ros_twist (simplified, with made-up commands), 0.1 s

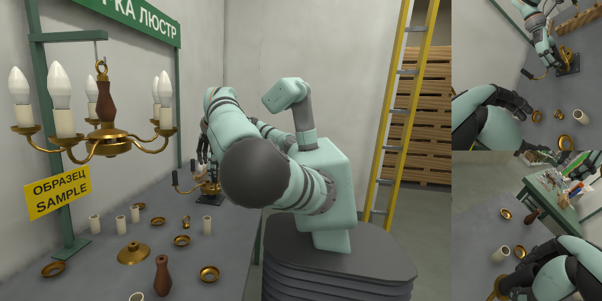R 425 -60 187, -3 1 -100, 9 100 1, 17, tips 11 23 104, 20 52 106, 5 52 105. L 378 165 302, 0 0 -100, -71 70 0, 46, tips 13 -10 105, 20 -69 105, 5 -69 105. Base. Camera 170 772 498, 24 -94 -24, -97 -25 2

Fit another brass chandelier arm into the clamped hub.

right_twist: {linear: {x: 0.021, y: 0.069, z: -0.029}, angular: {x: -0.01, y: 0.01, z: 0.38}}
right_gripper: {position: 0.002}
right_thumb: {thumb_x: 0.000, thumb_y: 0.000, thumb_z: 0.000}
right_index: {index_x: 0.000, index_y: 0.000, index_z: 0.000}
right_middle: {middle_x: 0.000, middle_y: 0.000, middle_z: 0.000}
left_twist: {linear: {x: 0.000, y: 0.004, z: -0.001}, angular: {x: 0.00, y: 0.00, z: 0.00}}
left_gripper: {position: 0.046}
left_thumb: {thumb_x: 0.000, thumb_y: 0.000, thumb_z: 0.000}
left_index: {index_x: 0.000, index_y: 0.000, index_z: 0.000}
left_middle: {middle_x: 0.000, middle_y: 0.000, middle_z: 0.000}
cmd_vel: {linear: {x: 0.000, y: 0.000}, angular: {z: 0.00}}
